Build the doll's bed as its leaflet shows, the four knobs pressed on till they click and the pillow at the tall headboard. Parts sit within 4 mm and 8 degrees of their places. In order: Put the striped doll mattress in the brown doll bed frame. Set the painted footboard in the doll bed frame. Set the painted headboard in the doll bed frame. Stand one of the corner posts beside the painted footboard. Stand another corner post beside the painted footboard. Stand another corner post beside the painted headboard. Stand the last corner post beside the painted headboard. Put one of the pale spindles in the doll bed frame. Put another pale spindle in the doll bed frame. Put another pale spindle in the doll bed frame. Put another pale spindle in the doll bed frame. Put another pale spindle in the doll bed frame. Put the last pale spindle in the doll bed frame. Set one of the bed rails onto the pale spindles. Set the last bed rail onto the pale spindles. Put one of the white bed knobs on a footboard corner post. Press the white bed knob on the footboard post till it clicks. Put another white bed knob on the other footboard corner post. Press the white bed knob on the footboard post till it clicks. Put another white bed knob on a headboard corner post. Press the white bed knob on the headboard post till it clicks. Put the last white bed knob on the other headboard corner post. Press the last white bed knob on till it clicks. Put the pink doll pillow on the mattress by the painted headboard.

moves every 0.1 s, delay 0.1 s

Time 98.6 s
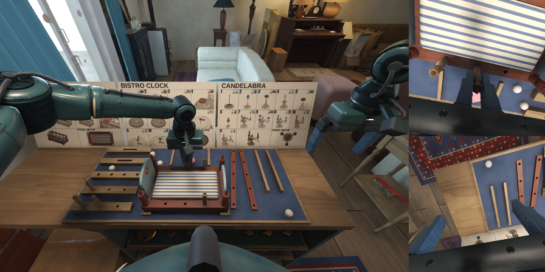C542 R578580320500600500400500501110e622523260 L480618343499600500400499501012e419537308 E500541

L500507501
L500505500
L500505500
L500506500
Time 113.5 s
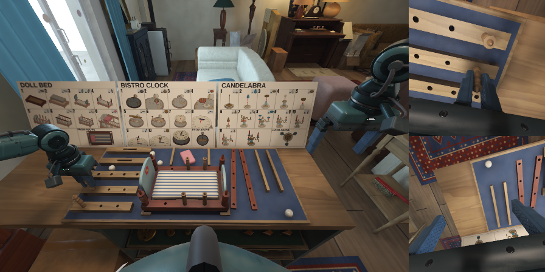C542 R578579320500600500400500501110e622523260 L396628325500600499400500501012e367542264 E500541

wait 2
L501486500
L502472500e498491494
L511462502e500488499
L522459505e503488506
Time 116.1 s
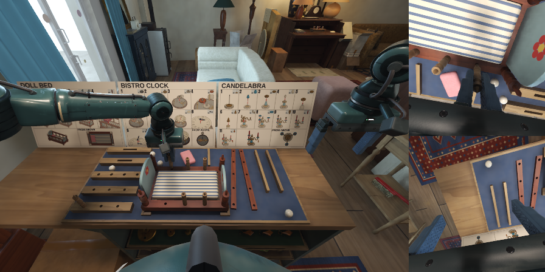C542 R578580320500600500400500501110e622523260 L464615343500600500400500501012e405538303 E500541

L500501501
L500502501
L500503501
L500505500
L500506500
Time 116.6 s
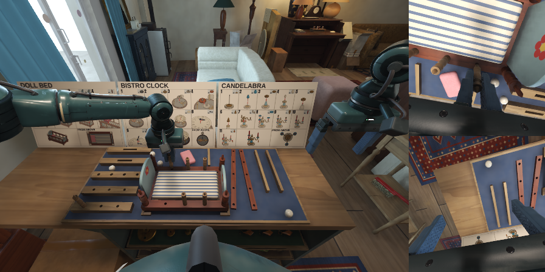C542 R578580320500600500400500501110e622523260 L464616344500600500400500501012e406538303 E500541

L500505500
L500505500e502500501
L500506500e502500501
L500505500e502500501
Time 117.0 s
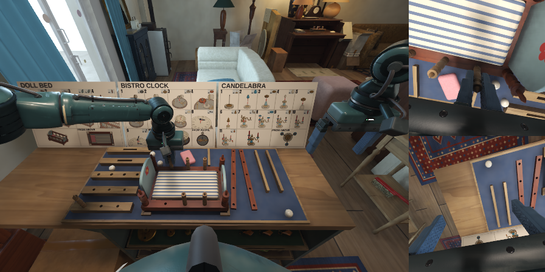C542 R578580320500600500400500501110e622523260 L464619344499600500400499501012e406539303 E500541

L500506500
L500506500
L500505500
L500504500
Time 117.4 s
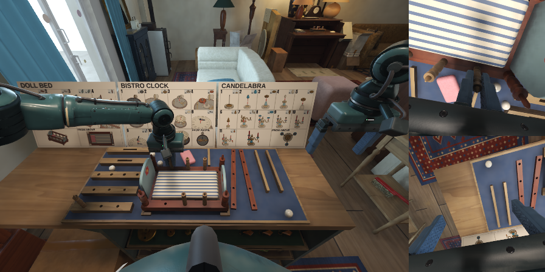C542 R578580320500600500400500501110e622523260 L464621343500600500400500501012e407540304 E500541

hold
hold
L500500500
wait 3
L500500500500500500515
hold
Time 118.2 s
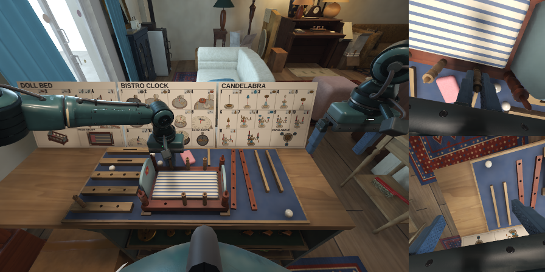C542 R578580320500600500400500501110e622523260 L464622344500600500400500501012e407540304 E500541

hold
hold
hold
hold
L500486500
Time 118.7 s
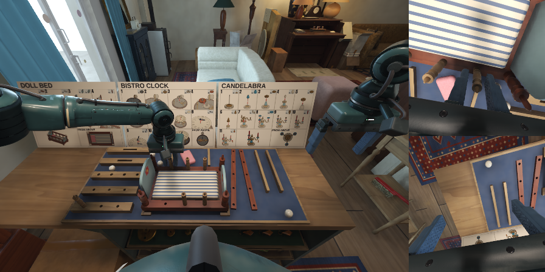C542 R578580320500600500400500501110e622523260 L464622343499600500400499501027e407540304 E500541

L499471500
L496458498
L490453494e486475490
L477461488e475478483
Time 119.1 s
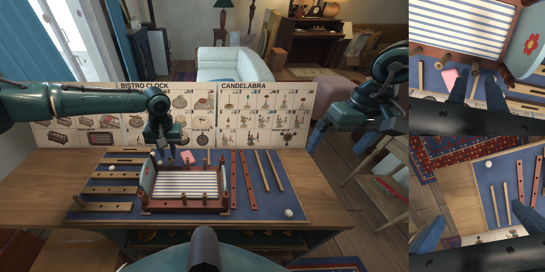C542 R578580320500600500400500501110e622523260 L462606342500600500400500501027e402532301 E500541

L463475482e465487476
L454489478e460496471
L451498477e459501467
L450505476e461504464
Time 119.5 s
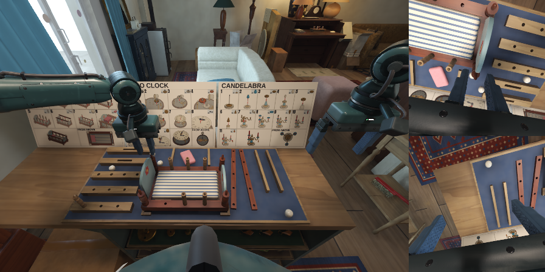C542 R578580320500600500400500501110e622523260 L447599335500600500400500501027e390529292 E500541

L451508476
L452511476
L452513476
L451514477
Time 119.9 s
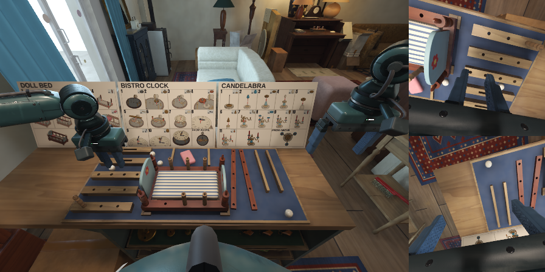C542 R578580320500600500400500501110e622523260 L423603323500600500400500501027e371534271 E500541

L451514477
L452515477
L455515478
L466516483
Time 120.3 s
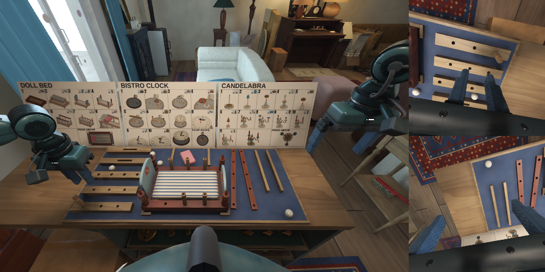C542 R578580320500600500400500501110e622523260 L404609314500600500400500501027e364538256 E500541

L478515489
L489510495
hold
hold
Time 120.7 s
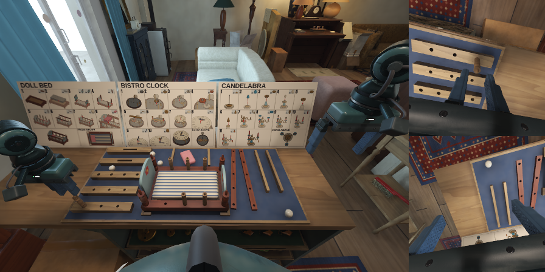C542 R578580320500600500400500501110e622523260 L396614310500600499400500501027e361542246 E500541

hold
hold
L500508501
L500517501
L500524500
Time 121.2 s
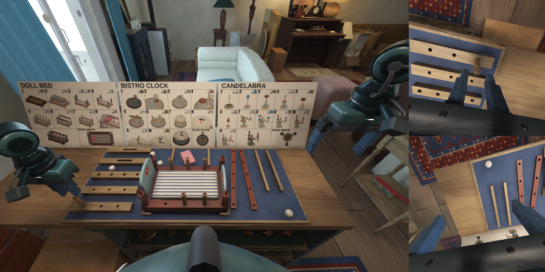C542 R578580320500600500400500501110e622523260 L396617310500600499400500501027e362542247 E500541

L500527500e501500509
L500524500e501500509
L500517500e500501506
L500509500e500502503
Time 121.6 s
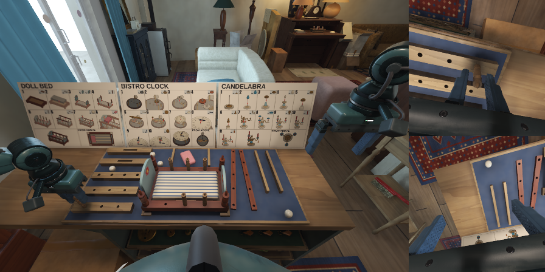C542 R578580320500600500400500501110e622523260 L396628310500600499400500501027e362543251 E500541

Le499500501
hold
L500500500500500500472
hold
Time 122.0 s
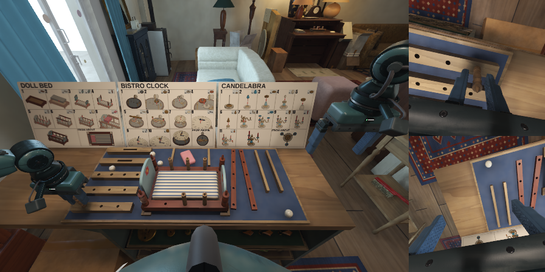C542 R578580320500600500400500501110e622523260 L396628310500600499400500501027e362543251 E500541

hold
hold
hold
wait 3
L500487500
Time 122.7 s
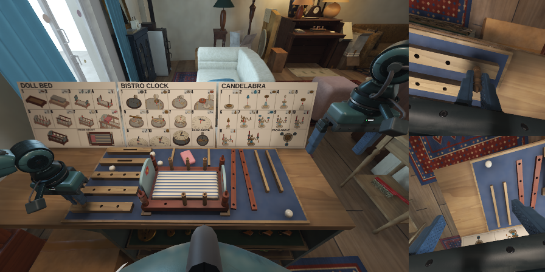C542 R578580320500600500400500501110e622523260 L396628310500600499400500501012e362543251 E500541

L501472500
L506460499
L513456499
L526461500
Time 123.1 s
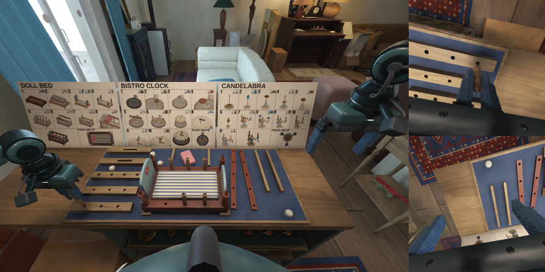C542 R578580320500600500400500501110e622523260 L397618310500600500400500501012e362542248 E500541

L539469500
L546474499e508485527
L548476499e509482529
L548477499e513484533
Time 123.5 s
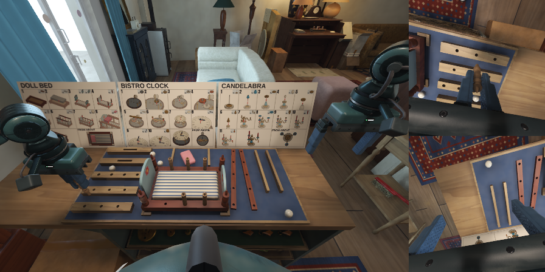C542 R578580320500600500400500501110e622523260 L412603310499600500400499501012e364538254 E500541

L548478499e516483534
L548479499e520480535
L548481499
L550490499
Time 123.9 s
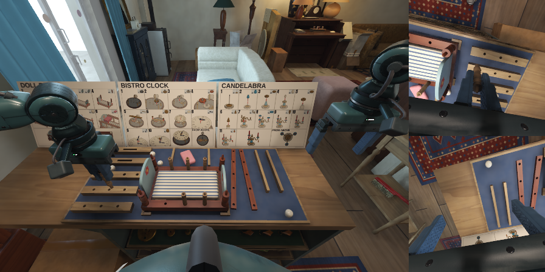C542 R578580320501600500400501501110e622523260 L433593310499600500400499500012e371529269 E500541

L550502499
L545519500
L537533500e530506532
L528543500e527513527
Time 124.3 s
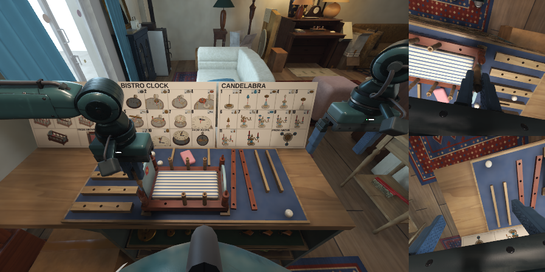C542 R578580320500600500400500501110e622523260 L456595309499600499400499501012e388526290 E500541

L521545500e520517521
L513539500
L506529500
L501516501
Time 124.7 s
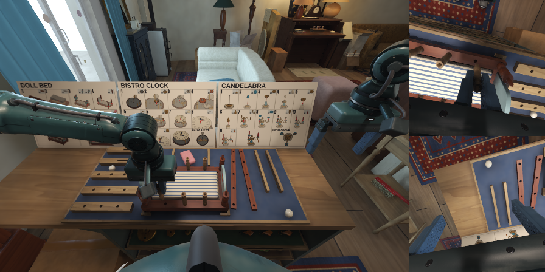C542 R578580320500600500400500501110e622523260 L464611309499600499400499501012e394532296 E500541

hold
L500500500
hold
L500500500
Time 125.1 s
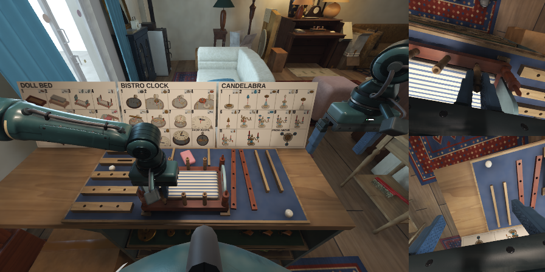C542 R578580320500600500400500501110e622523260 L464615309499600500400499501012e395534297 E500541

L500501500
L500503500
L500505500
L500505500
L500505501
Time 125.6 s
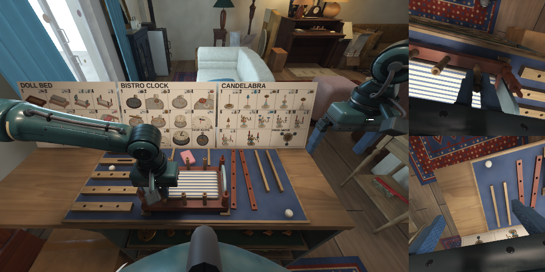C542 R578580320500600500400500501110e622523260 L464617309499600500400499501012e395535297 E500541

L500505500
L500506500
L500507500
L500506500
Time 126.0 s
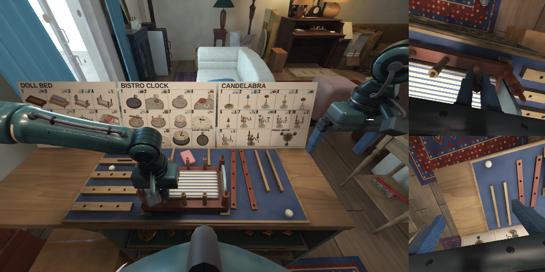C542 R578580320500600500400500501110e622523260 L464619309499600500400499501012e396536298 E500541

L500505500
L500505500
L500505500
hold
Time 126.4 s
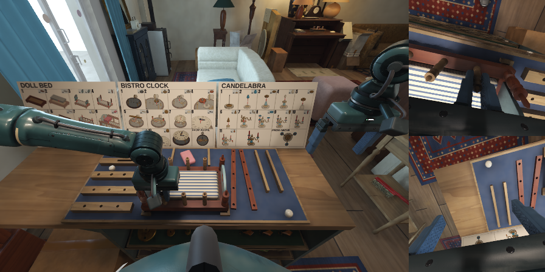C542 R578580320500600500400500501110e622523260 L464621309499600500400499501012e396538298 E500541

L500501500
hold
hold
L500501500500500500515
hold
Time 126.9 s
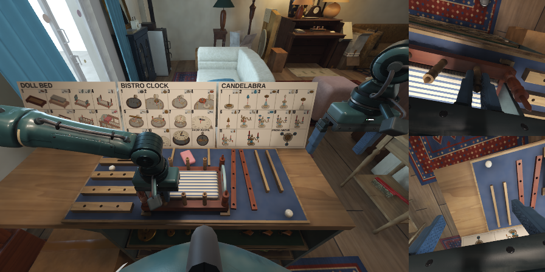C542 R578580320500600500400500501110e622523260 L464622309499600500400499501013e396538298 E500541

hold
hold
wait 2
R490508506500500500460 L500488500
R479517513500501500460 L500474500
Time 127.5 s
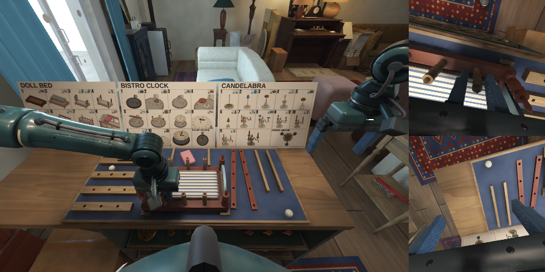C542 R577580320500600500400500501110e622523261 L464622309499600500400499501027e396537298 E500541

R469524519500502500460 L496463501e492478492
R463528522501502500460 L491457501e489476488
R461530523501502500460 L480459504e478481480
R460530523501503500460 L469465506e473487474
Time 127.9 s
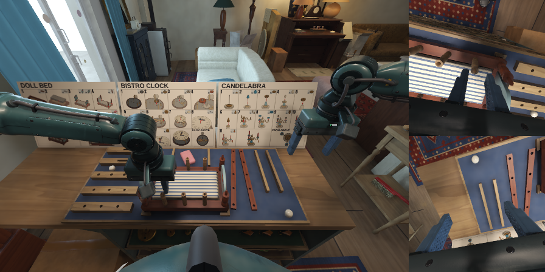C542 R566589327501600500400501503083e615521273 L462607310500600500400500501027e392530294 E500541

R460530524501503501460 L461472508e469492469
R460530524501503501467 L457476509500500500500e470497467
R460531524 L456478509e473499467
R460530524500502500500 L456478509
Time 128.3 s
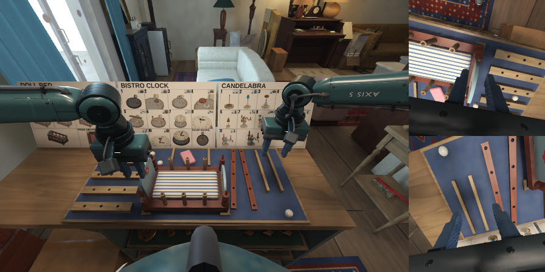C542 R546604338500600500400500508042e597524293 L444593313500600500400500501027e377526278 E500541

R461531524500503500500 L456478509
R463533523501503500500 L456477510
R469538519501502501500 L457478509
R477542514 L460481508
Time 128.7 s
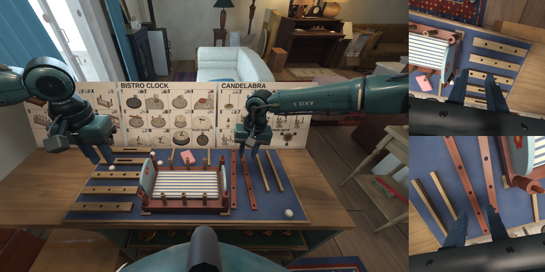C542 R530618348500600500401501511032e580534304 L425583317500600500400500501027e369528266 E500541

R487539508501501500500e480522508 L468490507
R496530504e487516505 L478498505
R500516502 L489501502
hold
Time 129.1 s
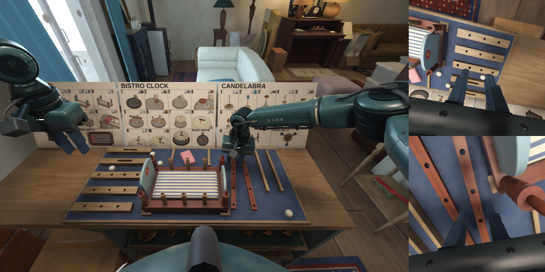C542 R525633351500600500401500512032e574542307 L413580320500600500400500501027e367530261 E500541

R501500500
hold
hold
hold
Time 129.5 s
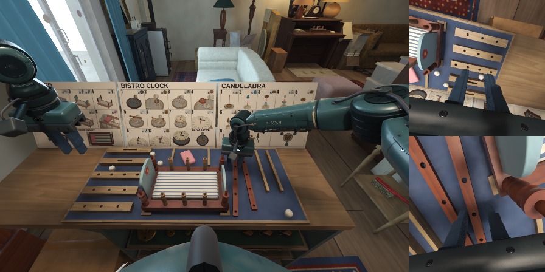C542 R525634351500600500401500512032e574542307 L413580320500600500400500501027e367530261 E500541

R500487500
R500477499499500500500
R501481495494500501500 L500500500
R502492490488500502500
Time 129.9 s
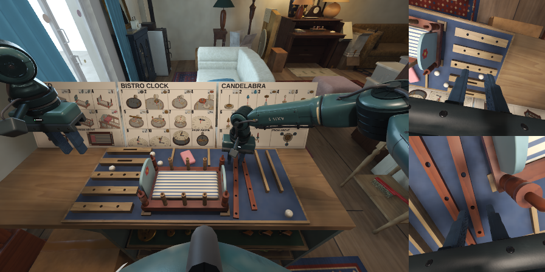C542 R525628351500600499401500512032e575539306 L413580320500600500400500501027e367530261 E500541

R504501488484500502500
R503507488484500502500
R502515491489500502500
R501518495494500501500
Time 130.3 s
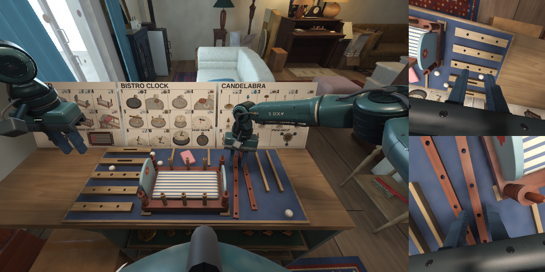C542 R527628346497598480401500512032e574543307 L413580320500600500400500501027e367530261 E500541

R501513498
hold
hold
hold
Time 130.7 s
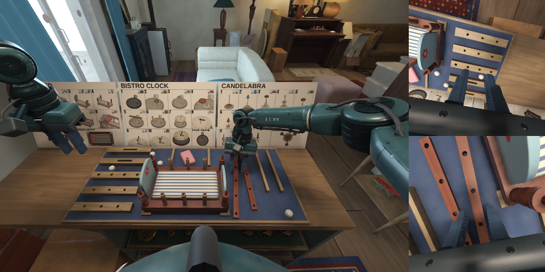C542 R527633345497597474401500512032e572548307 L413580320500600500400500501027e367530261 E500541

R500507500
R500514500
R500515499
R500511500
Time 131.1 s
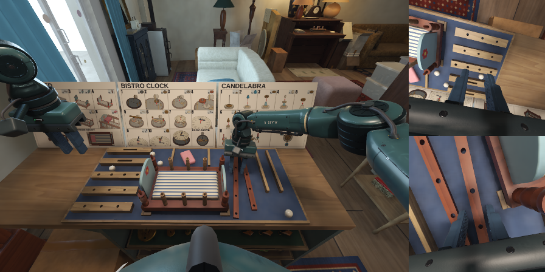C542 R527637345497597474401500512032e572549307 L413580320500600500400500501027e367530261 E500541

R500506500
hold
R500500500
R500500500500500500468
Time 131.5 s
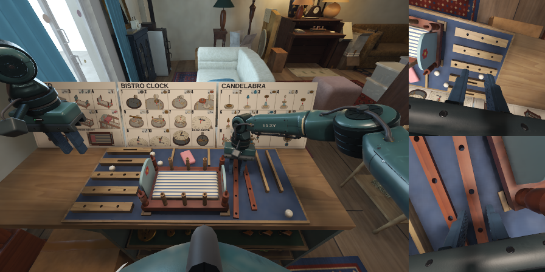C542 R527639345497597474401500512032e571551307 L413580320500600500400500501027e367530261 E500541

hold
R500500500
hold
hold
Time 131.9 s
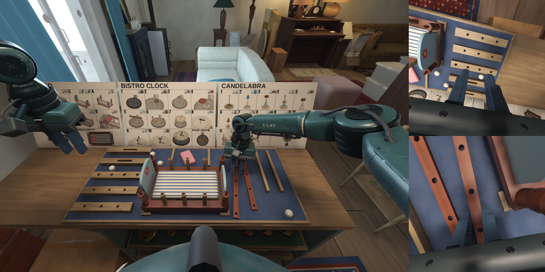C542 R527639345497597474401500512017e571551307 L413580320500600500400500501027e367530261 E500541

hold
R500486500
R500471500e507480500
R500457501e509471499
R500449500e510469497
